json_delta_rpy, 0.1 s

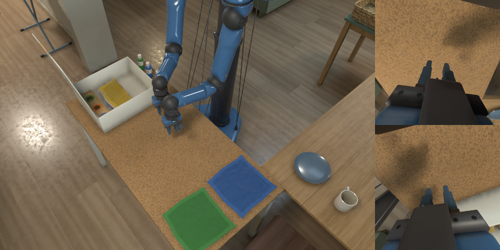R 448 97 126, 1 -1 -100, 97 -25 2, 30. L 484 237 125, 1 -1 -100, -97 25 -1, 30. Base. Camera 968 1017 1408, -36 -48 -81, -78 62 -2

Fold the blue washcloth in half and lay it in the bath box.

{"right": {"position": {"x": -0.6, "y": 3.3, "z": -2.3}, "rotation": {"roll": 0.0, "pitch": 0.2, "yaw": 0.0}}, "left": {"position": {"x": -0.6, "y": 3.4, "z": -2.2}, "rotation": {"roll": 0.0, "pitch": 0.2, "yaw": -0.2}}}
